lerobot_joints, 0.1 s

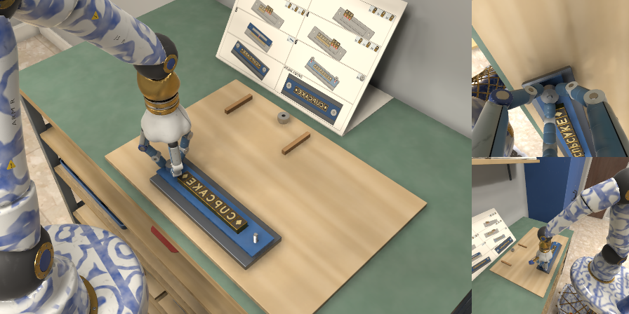R joints -46 17 -22 125 10 39 61, 381 162 56, 0 1 -100, 72 -70 0, 21, tips 0 -20 146, 16 8 146, -16 8 146. Torso joints 521. Base. Camera 103 -476 778, 39 58 -72, 82 -58 -2
{"j1.pos": -45.8, "j2.pos": 16.9, "j3.pos": -21.6, "j4.pos": 125.1, "j5.pos": 10.1, "j6.pos": 39.4, "j7.pos": 61.4, "grip.pos": 15, "thumb_x.pos": 0.0, "thumb_y.pos": -19.7, "thumb_z.pos": 145.7, "index_x.pos": 16.2, "index_y.pos": 7.6, "index_z.pos": 146.0, "middle_x.pos": -16.2, "middle_y.pos": 8.2, "middle_z.pos": 145.9, "t1.pos": 521.1, "forward.pos": 0.0, "left.pos": 0.0, "turn_left.pos": 0.0}

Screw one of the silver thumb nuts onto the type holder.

{"j1.pos": -51.0, "j2.pos": 17.6, "j3.pos": -27.5, "j4.pos": 124.9, "j5.pos": 12.4, "j6.pos": 39.9, "j7.pos": 88.2, "grip.pos": 4, "thumb_x.pos": 0.0, "thumb_y.pos": -9.7, "thumb_z.pos": 142.2, "index_x.pos": 3.4, "index_y.pos": 4.5, "index_z.pos": 140.0, "middle_x.pos": -4.3, "middle_y.pos": 1.8, "middle_z.pos": 139.9, "t1.pos": 521.1, "forward.pos": -0.1, "left.pos": 0.0, "turn_left.pos": 0.0}
